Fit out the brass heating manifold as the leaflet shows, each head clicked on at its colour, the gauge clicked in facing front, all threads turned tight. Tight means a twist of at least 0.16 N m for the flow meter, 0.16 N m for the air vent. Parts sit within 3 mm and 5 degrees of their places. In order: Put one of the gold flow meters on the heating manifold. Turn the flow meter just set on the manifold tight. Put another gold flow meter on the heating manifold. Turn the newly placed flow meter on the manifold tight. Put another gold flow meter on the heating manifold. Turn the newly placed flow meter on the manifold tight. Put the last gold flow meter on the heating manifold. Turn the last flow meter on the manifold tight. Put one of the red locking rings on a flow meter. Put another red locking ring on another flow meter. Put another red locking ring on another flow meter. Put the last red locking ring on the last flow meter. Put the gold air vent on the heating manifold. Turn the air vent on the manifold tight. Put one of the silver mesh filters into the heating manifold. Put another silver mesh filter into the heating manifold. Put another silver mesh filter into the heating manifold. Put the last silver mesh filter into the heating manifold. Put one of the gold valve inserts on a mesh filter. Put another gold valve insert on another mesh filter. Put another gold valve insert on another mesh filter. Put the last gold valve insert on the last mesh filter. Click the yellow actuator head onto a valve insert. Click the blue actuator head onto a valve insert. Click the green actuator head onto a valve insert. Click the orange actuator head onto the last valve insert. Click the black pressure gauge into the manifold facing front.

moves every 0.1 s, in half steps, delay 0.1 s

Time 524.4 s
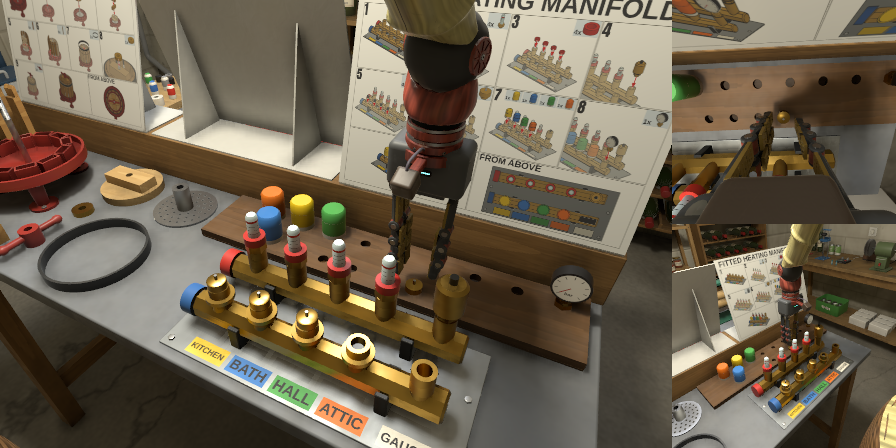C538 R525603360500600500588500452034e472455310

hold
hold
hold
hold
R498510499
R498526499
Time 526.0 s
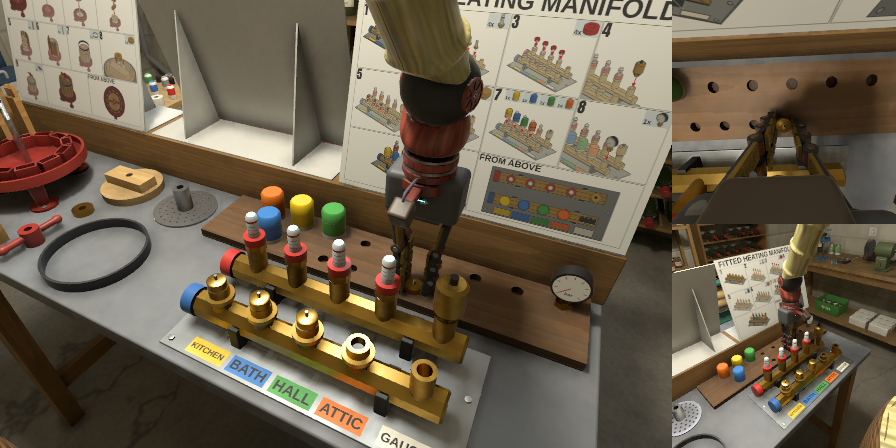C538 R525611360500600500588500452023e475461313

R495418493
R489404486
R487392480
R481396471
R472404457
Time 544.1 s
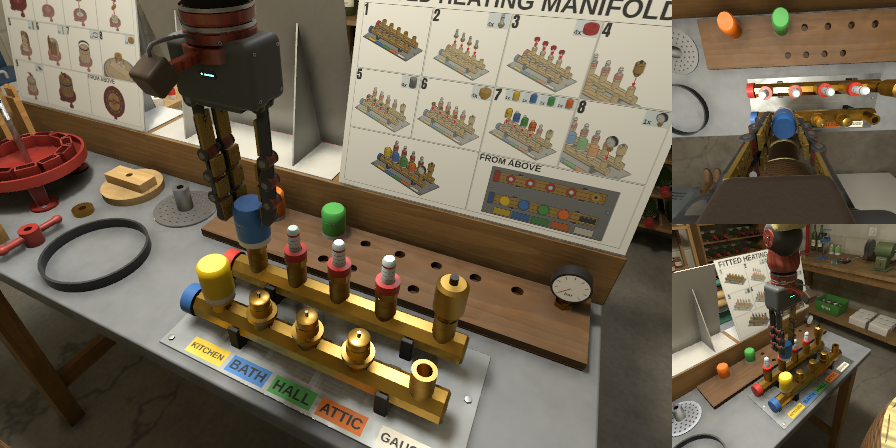C538 R473573346500600501588501452038e435424288

R503552448
R502538474
R501522489
R499508497
hold
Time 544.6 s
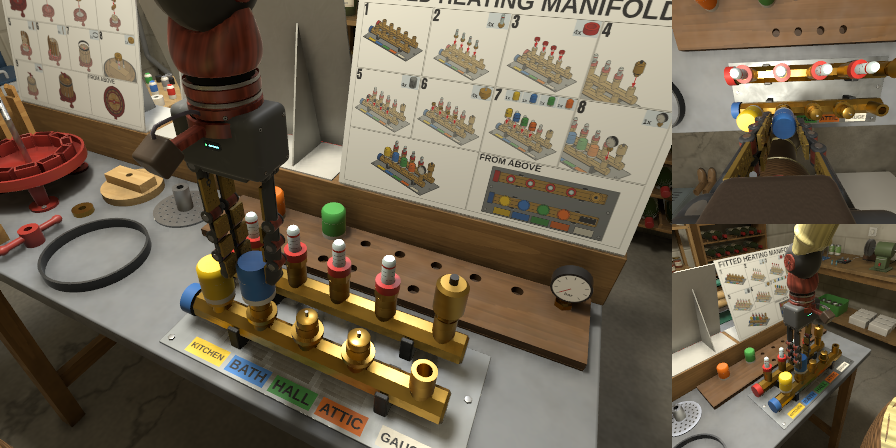C538 R474582339500600500588500452038e438427289

hold
hold
hold
hold
R498502499
R498506499
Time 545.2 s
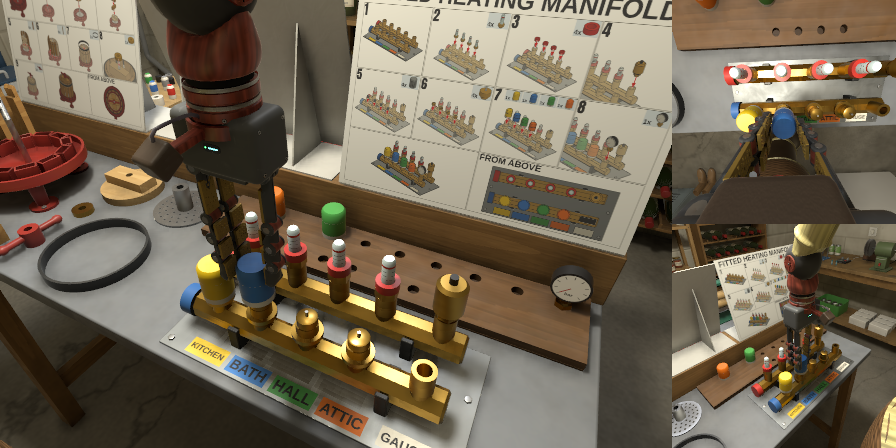C538 R474582339500600500588500452038e438427289

R499510497
R501508498
R499508497
R498508499
R499508497
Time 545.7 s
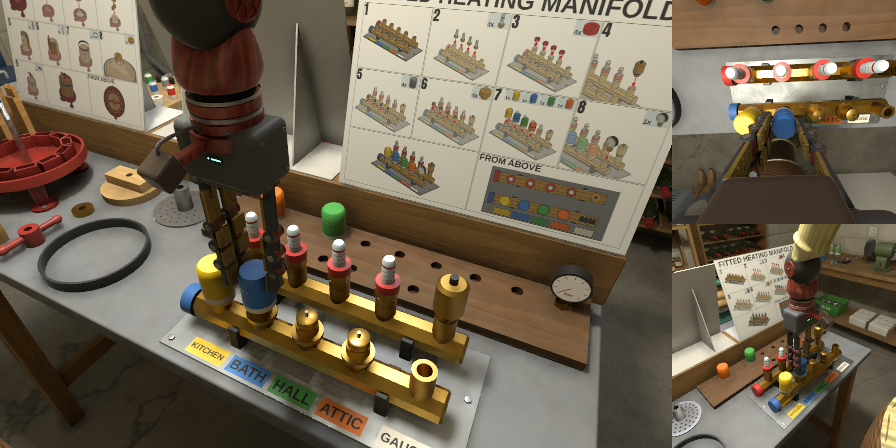C538 R474585339500600500588500452038e439428291

R501506498
R499504497
hold
hold
R499498497
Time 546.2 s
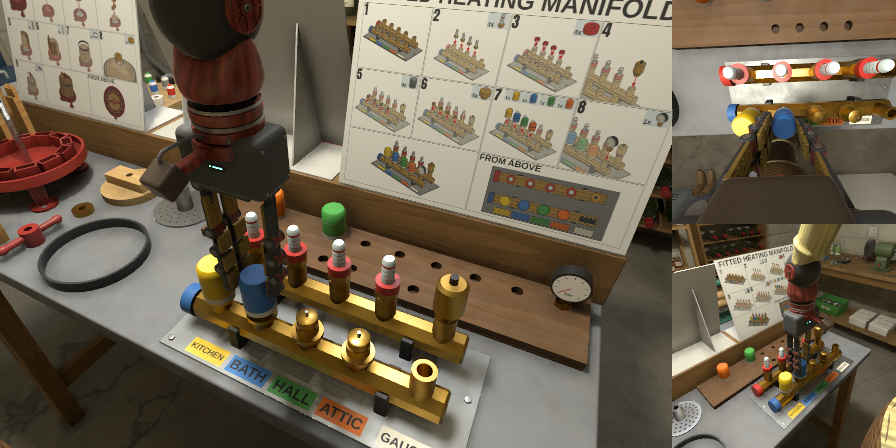C538 R474587339500600500588500452038e440429292

hold
R499502497
R499506497
R499510497
R499512497
R499512497
R499514497
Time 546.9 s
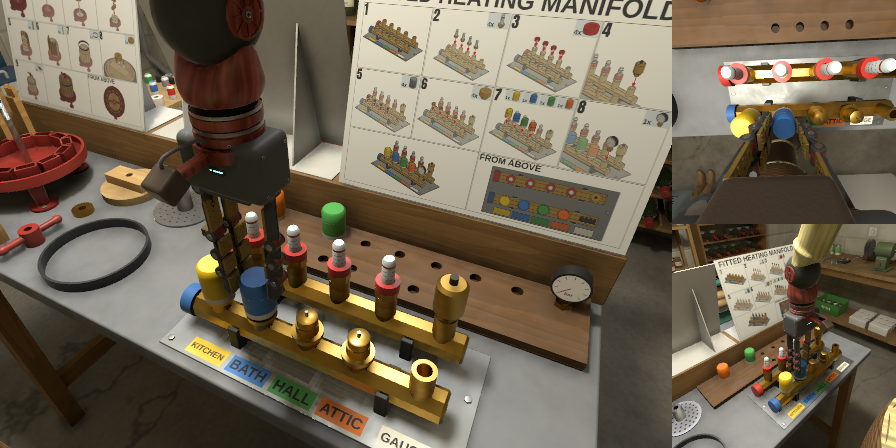C538 R474588339500600500588500452038e441430293

R499516497
R497518496
R497514496
hold
hold
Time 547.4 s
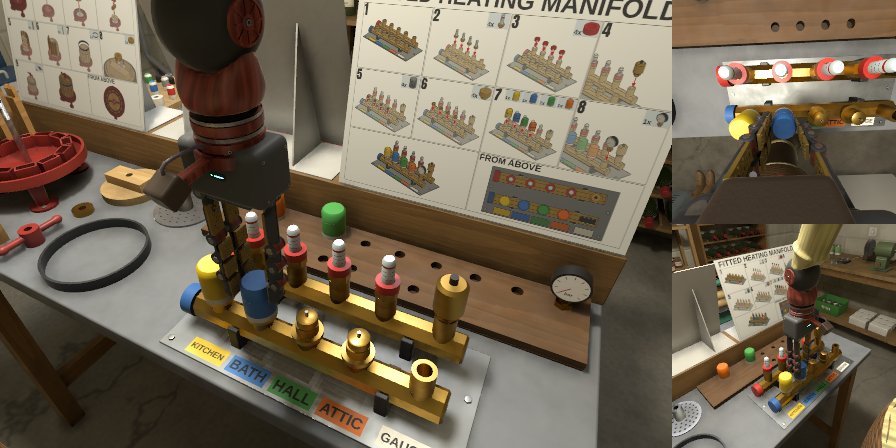C538 R474589340500600500588500452038e441431294

R499506497
R499498497
R499496497
R499494497
hold
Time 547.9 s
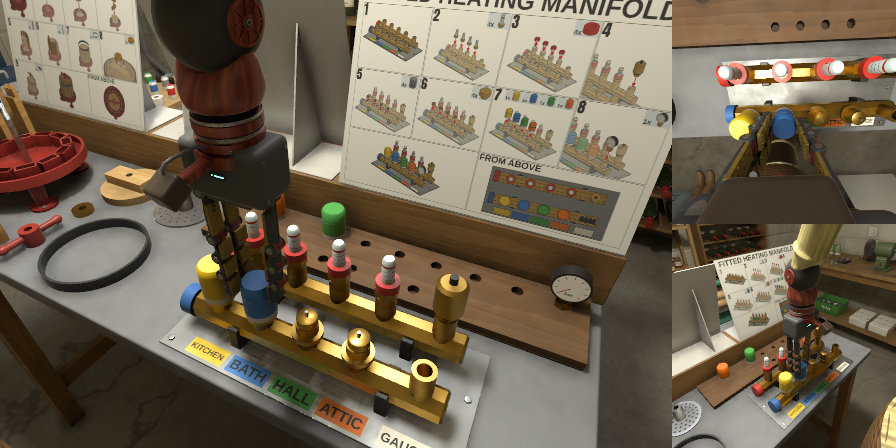C538 R474589340500600500588500452038e441431294

hold
R499494497500500500510
R499496497500500500508
hold
hold
hold
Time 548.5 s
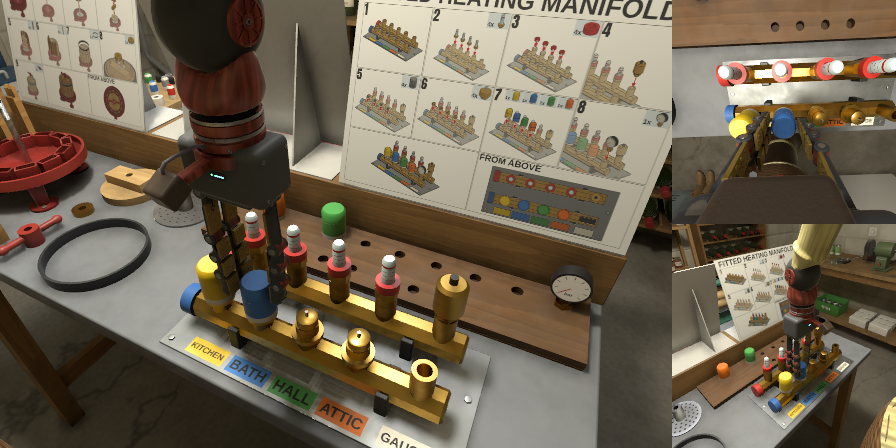C538 R474589339500600500588500452047e441431293

hold
hold
hold
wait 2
R501472503
R504448511
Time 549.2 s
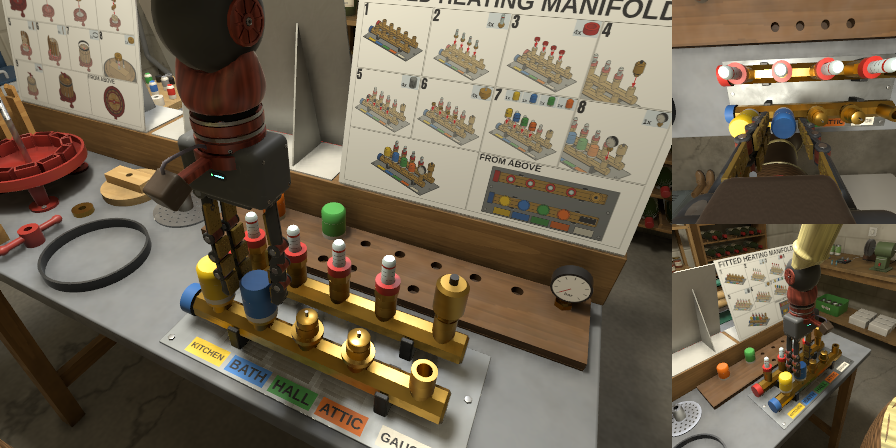C538 R474588340500600500588500452046e440430293

R513428533
R523430558
R536450586
R542478601
R544504606
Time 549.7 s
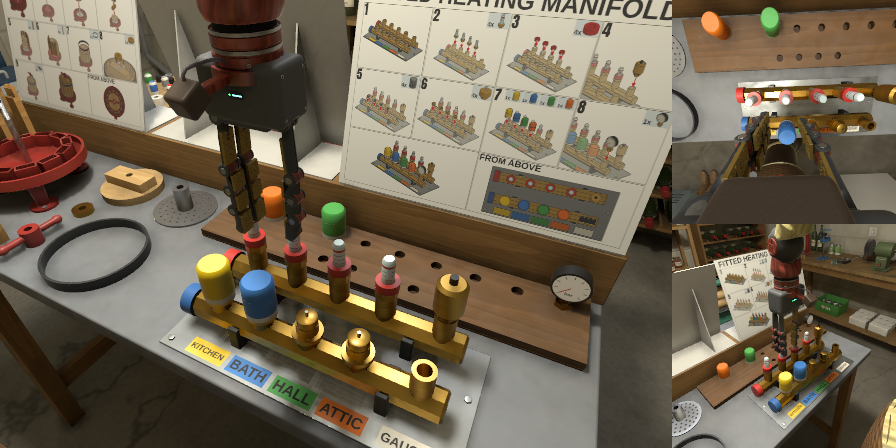C538 R481575356500600500588500452046e440429296

R543516603
R540526600
R539534597
R538544594
R537552589
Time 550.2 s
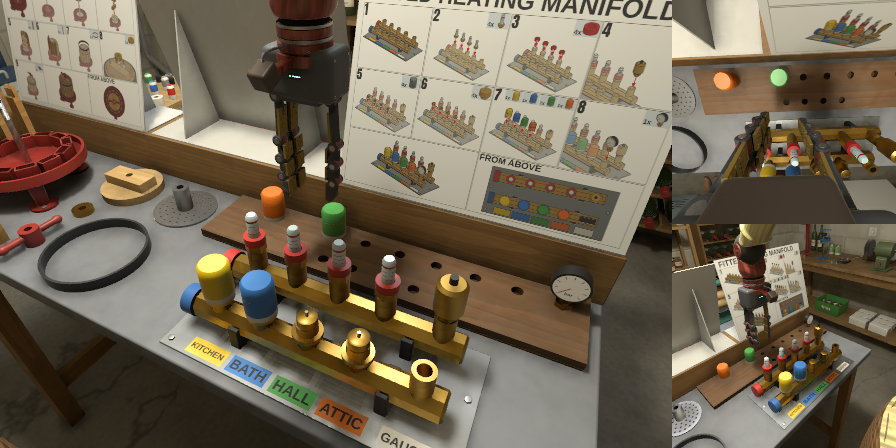C538 R491583382500600499588500452046e450443316

R529554572
R519550552
R509534527
R503518508
R498506499
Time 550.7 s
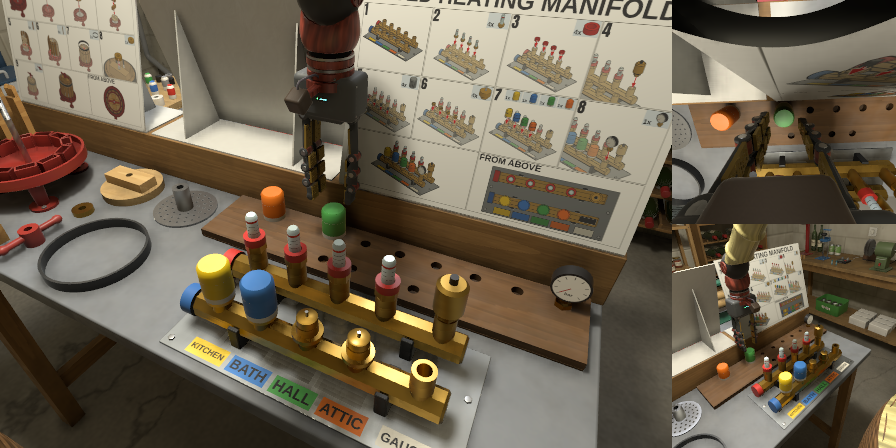C538 R496594394500600499588500452046e455454326

hold
R498500499
hold
hold
hold
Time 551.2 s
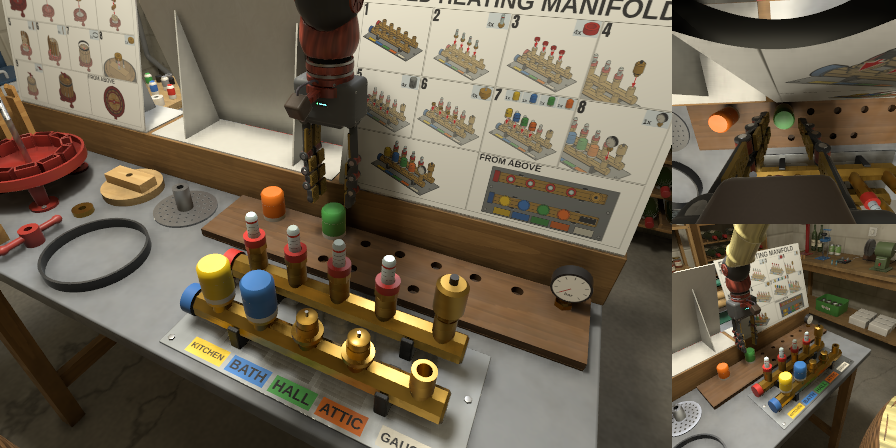C538 R496595394500600500588500452046e456455326

R499510497
R498524499
R498534499
R497530501502500501479
R499522497
